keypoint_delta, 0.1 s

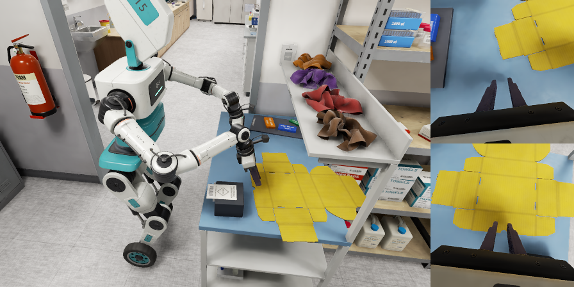R 200 755 789, 38 93 1, -5 3 -100, 27. L 180 758 1060, 36 93 -8, -13 -3 -99, 32. Base. Camera 1621, 1 58 81, 100 -2 0

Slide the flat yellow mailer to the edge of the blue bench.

R505501451502499509499500493 L514500451503497489500500510 B500500500
